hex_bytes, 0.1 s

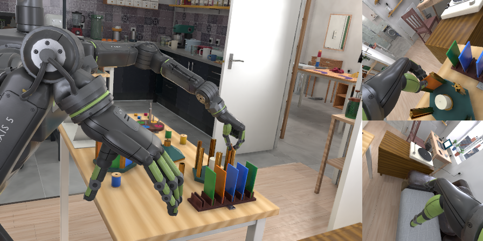R -46 253 443, 0 100 0, 100 0 4, 96, tips 15 -12 123, 21 106 124, 4 106 125, -13 107 122, -28 104 102. L 232 431 1165, 6 100 1, -100 6 1, 0, tips 14 -39 124, 23 -54 125, 6 -53 126, -10 -43 56, -22 -42 51. Base. Camera 1356, 3 29 96, 99 -10 0

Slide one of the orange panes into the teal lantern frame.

800800800800800800000800800800800800800800800800800800800800800800800800800800800800FFF80082F8078017DE8088027DE807800800800800800800800800800
